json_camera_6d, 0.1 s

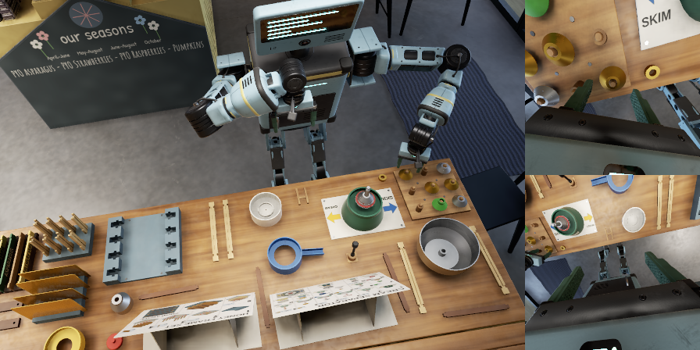R 101 -160 1276, 9 56 83, -98 17 -1, 110. L 605 -33 1649, 8 56 83, -93 -25 26, 68. Base. Camera 1469, -8 -56 -83
{"right": {"position": [0.101, -0.160, 1.276], "rotation": [0.151, 0.813, -0.563, -0.985, 0.173, -0.014], "gripper": 0.110}, "left": {"position": [0.605, -0.033, 1.649], "rotation": [-0.350, 0.792, -0.500, -0.933, -0.250, 0.258], "gripper": 0.068}, "base": [0.000, 0.000, 0.000]}

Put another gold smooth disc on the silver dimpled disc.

{"right": {"position": [0.101, -0.160, 1.276], "rotation": [0.151, 0.813, -0.563, -0.985, 0.174, -0.014], "gripper": 0.110}, "left": {"position": [0.605, -0.028, 1.655], "rotation": [-0.350, 0.792, -0.500, -0.933, -0.250, 0.258], "gripper": 0.068}, "base": [0.000, 0.000, 0.000]}
